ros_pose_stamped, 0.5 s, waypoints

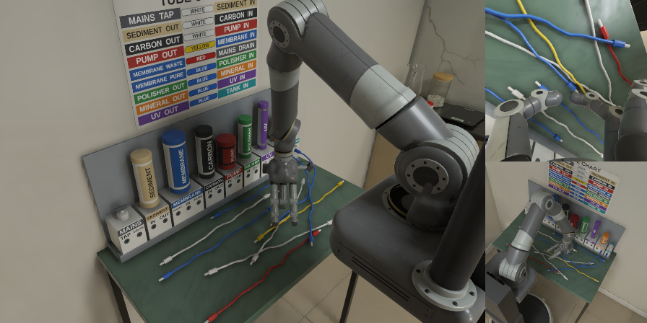R 506 -65 934, -7 6 -100, -78 62 9, 11, tips 0 -19 158, 30 120 161, 0 16 160, -30 124 158. Base. Camera -139 623 1715, 65 -53 -55, -63 -78 0
pose: {position: {x: 0.5064, y: -0.0646, z: 0.9338}, orientation: {x: 0.436, y: -0.899, z: -0.042, w: 0.021}}
gripper: {position: 0.0110}
thumb: {thumb_x: 0.0000, thumb_y: -0.0187, thumb_z: 0.1577}
index: {index_x: 0.0303, index_y: 0.1204, index_z: 0.1608}
middle: {middle_x: 0.0000, middle_y: 0.0155, middle_z: 0.1598}
ring: {ring_x: -0.0303, ring_y: 0.1239, ring_z: 0.1578}
base: {forward: 0.0000, left: 0.0000, turn_left: 0.000}

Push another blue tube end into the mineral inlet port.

pose: {position: {x: 0.5198, y: -0.0645, z: 0.9418}, orientation: {x: 0.132, y: -0.991, z: -0.036, w: 0.005}}
gripper: {position: 0.0124}
thumb: {thumb_x: 0.0000, thumb_y: -0.0189, thumb_z: 0.1581}
index: {index_x: 0.0303, index_y: 0.1248, index_z: 0.1567}
middle: {middle_x: 0.0000, middle_y: 0.0169, middle_z: 0.1604}
ring: {ring_x: -0.0303, ring_y: 0.1256, ring_z: 0.1566}
base: {forward: 0.0002, left: 0.0000, turn_left: 0.001}
